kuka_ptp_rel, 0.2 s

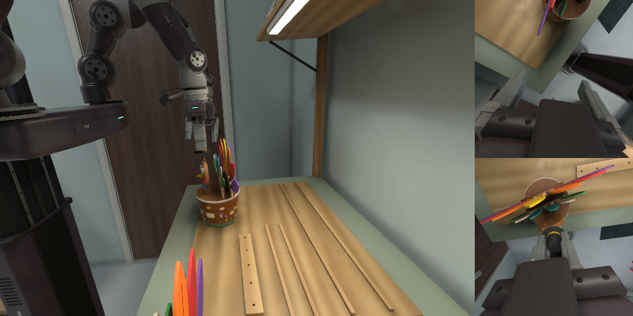R joints -32 21 38 89 -1 33 30, 389 12 265, 0 -1 -100, 4 -100 1, 26. L joints 18 21 40 97 26 37 -102, 365 228 242, -12 -32 -94, -86 -43 25, 94. Torso joints 893. Base. Camera 474 -621 413, 2 96 -30, 100 -5 -6

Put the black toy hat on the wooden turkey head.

R: PTP_REL {A1 -0.72, A2 1.45, A3 0.35, A4 -0.84, A5 0.05, A6 -0.94, A7 1.03}
R: GRIP(0.0)
L: PTP_REL {A1 -0.01, A2 -0.09, A3 0.05, A4 0.09, A5 0.04, A6 -0.07, A7 -0.05}
